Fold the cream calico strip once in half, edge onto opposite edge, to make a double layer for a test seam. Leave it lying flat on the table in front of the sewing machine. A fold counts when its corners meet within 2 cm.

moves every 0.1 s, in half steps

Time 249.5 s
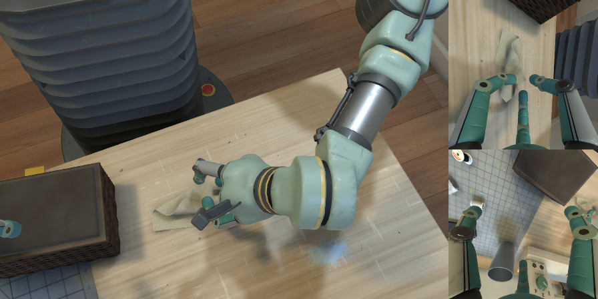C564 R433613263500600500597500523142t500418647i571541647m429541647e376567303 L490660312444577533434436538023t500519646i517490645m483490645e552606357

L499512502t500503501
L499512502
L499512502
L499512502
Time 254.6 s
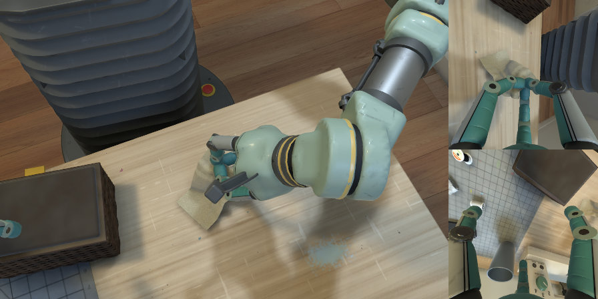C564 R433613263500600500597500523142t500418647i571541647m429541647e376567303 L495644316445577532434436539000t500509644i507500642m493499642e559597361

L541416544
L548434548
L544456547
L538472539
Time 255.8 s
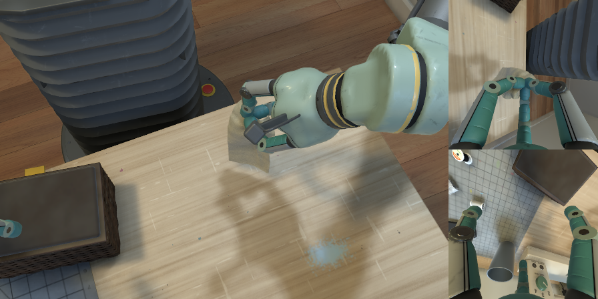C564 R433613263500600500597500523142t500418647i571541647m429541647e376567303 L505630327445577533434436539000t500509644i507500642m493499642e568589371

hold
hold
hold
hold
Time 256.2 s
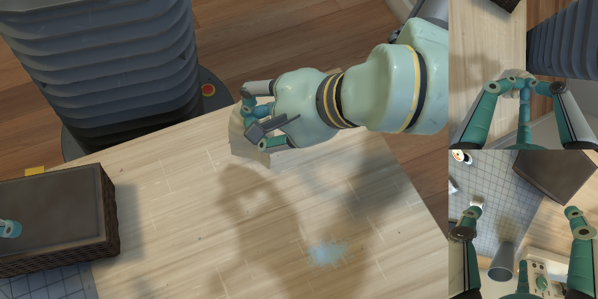C564 R433613263500600500597500523142t500418647i571541647m429541647e376567303 L505630326445577533434436539000t500509644i507500642m493499642e568589371

hold
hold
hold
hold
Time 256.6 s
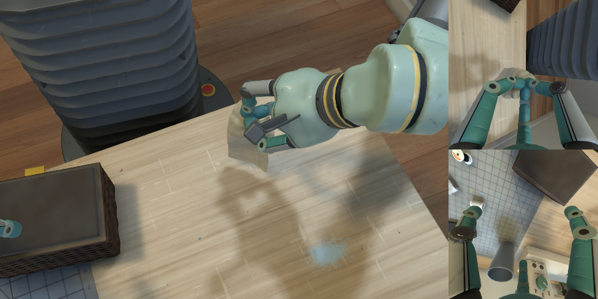C564 R433613263500600500597500523142t500418647i571541647m429541647e376567303 L505630326445577533434436539000t500509644i507500642m493499642e568589371

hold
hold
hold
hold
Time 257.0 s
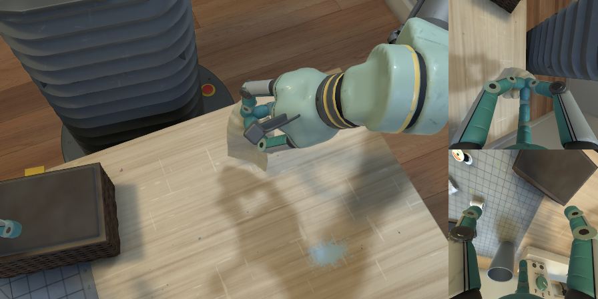C564 R433613263500600500597500523142t500418647i571541647m429541647e376567303 L505630326445577533434436539000t500509644i507500642m493499642e568589371

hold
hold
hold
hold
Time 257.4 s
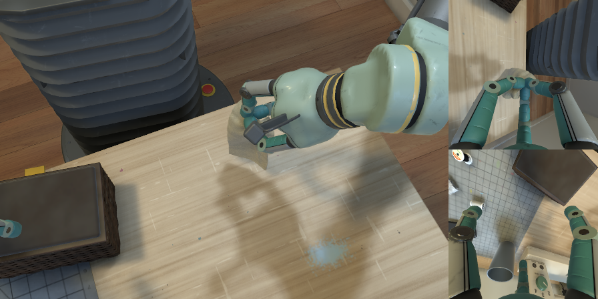C564 R433613263500600500597500523142t500418647i571541647m429541647e376567303 L505630326445577533434436539000t500509644i507500642m493499642e568589371

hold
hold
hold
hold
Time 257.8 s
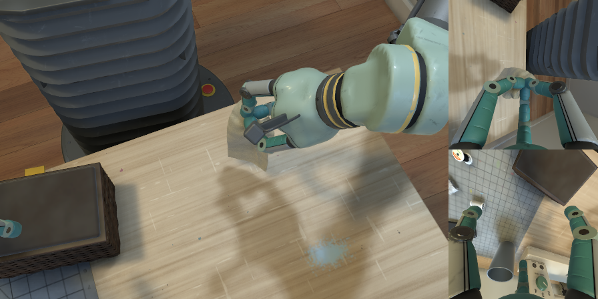C564 R433613263500600500597500523142t500418647i571541647m429541647e376567303 L505630326445577533434436539000t500509644i507500642m493499642e568589371

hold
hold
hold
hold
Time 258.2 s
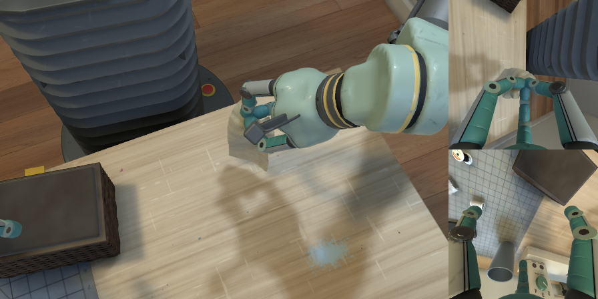C564 R433613263500600500597500523142t500418647i571541647m429541647e376567303 L505630326445577533434436539000t500509644i507500642m493499642e568589371

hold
L492506491
L485514480
L474528463
L468536450
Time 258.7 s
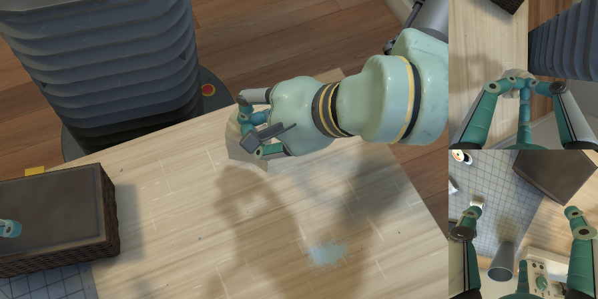C564 R433613263500600500597500523142t500418647i571541647m429541647e376567303 L504633324445576533434436539000t500509644i507500642m493499642e566590369

L464540444
L463540441
L460538441
L459536440
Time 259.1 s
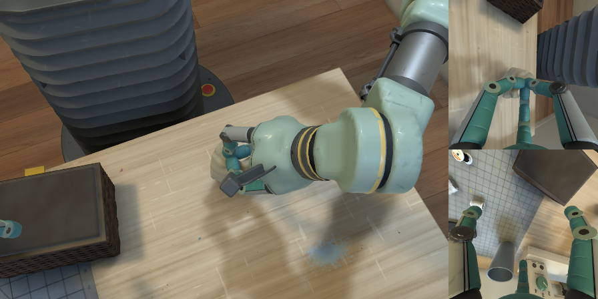C564 R433613263500600500597500523142t500418647i571541647m429541647e376567303 L499639315445576533434435539000t500509644i507500642m493499642e559594360

L460536438
L462536440
L463538441
L465536445
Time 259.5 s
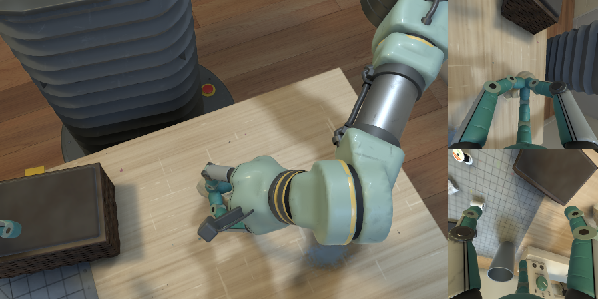C564 R433613263500600500597500523142t500418647i571541647m429541647e376567303 L492646304445576533434435539000t500509644i507500642m493499642e549596351

L469532453
L475524464
L485514480
hold
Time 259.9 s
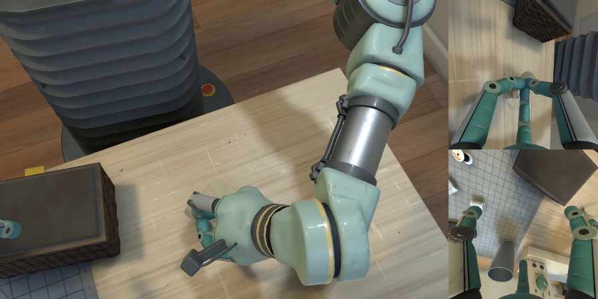C564 R433613263500600500597500523142t500418647i571541647m429541647e376567303 L488651297445576533434436539000t500509644i507500642m493499642e541598345

L497500500
hold
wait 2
L503500515500502500500
L507506529500504500500
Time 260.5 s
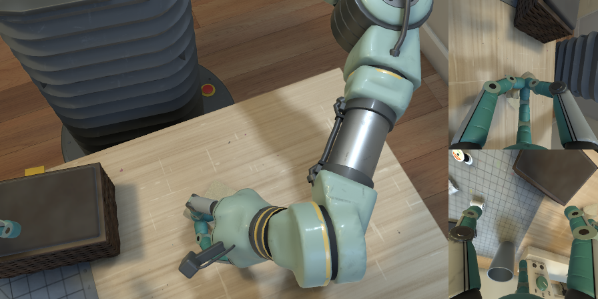C564 R433613263500600500597500523142t500418647i571541647m429541647e376567303 L488651297445577533434436539000t500509644i507500642m493499642e541598345

L517516545500506500500
L525524554
L528532554
L527536551
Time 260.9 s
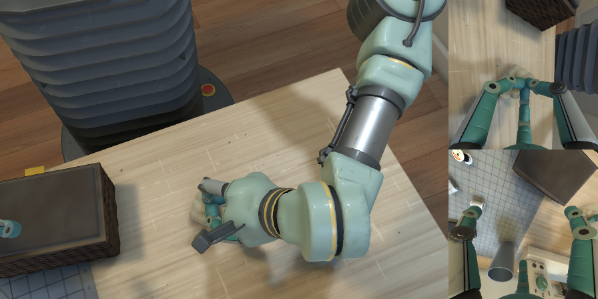C564 R433613263500600500597500523142t500418647i571541647m429541647e376567303 L492656305446577534435436541000t500509644i507500642m493499642e547600350

L522538542
L519538534
L512534523
L506530515
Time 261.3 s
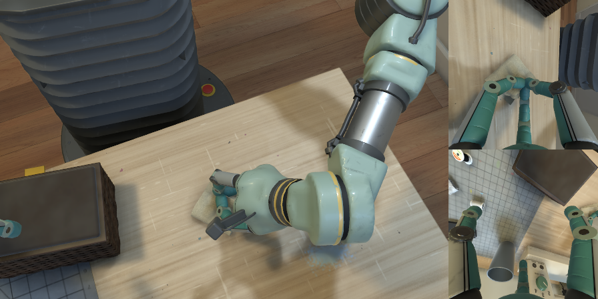C564 R433613263500600500597500523142t500418647i571541647m429541647e376567303 L495662310446576534435436541000t500509644i507500642m493499642e551604355

L501526506
L497522500
L496514499t500488493i485505491m515506491
L496506499t500498499i497498500m503499500
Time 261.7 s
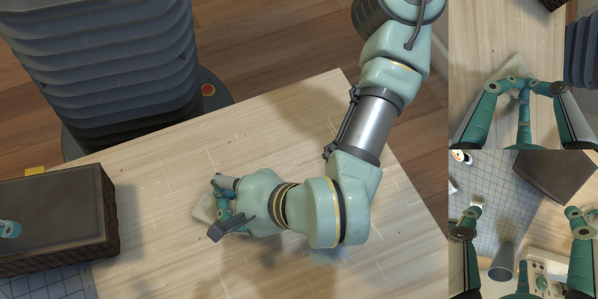C564 R433613263500600500597500523142t500418647i571541647m429541647e376567303 L495666310446576535435436541000t500510644i507500642m493499642e550606355

Lt500506502i506493504m494494504
Lt500507502i507492504m493493504
Li507492504m492493504
Lt500503501i504497502m496497502
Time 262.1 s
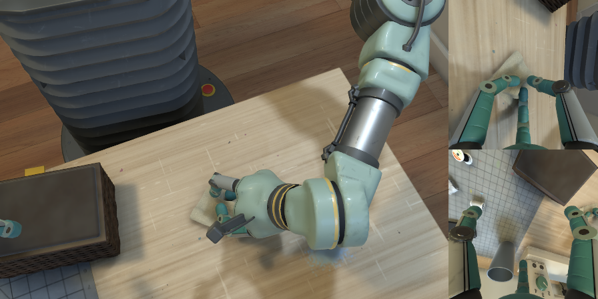C564 R433613263500600500597500523142t500418647i571541647m429541647e376567303 L495666310446576535435436541016t500516646i513492646m486492647e550606355

Lm499499500
Li501500500
Lt500502500i503498500m498499500
L497492503i504498500m497499500
L495488506t500502500
L495486506t500504500i506496501m496498500
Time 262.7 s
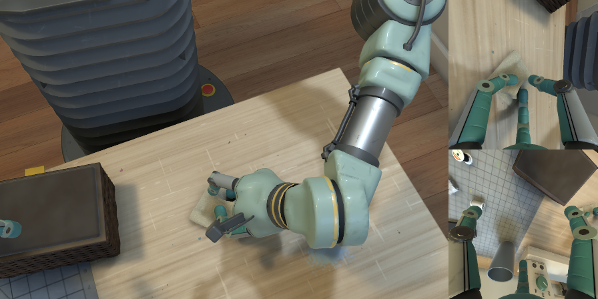C564 R433613263500600500597500523142t500418647i571541647m429541647e376567303 L494665310446577535435436541022t500519647i517490646m484491647e550606355

L495488506i503498500m497498500
L496480505
L499470504
L506454505
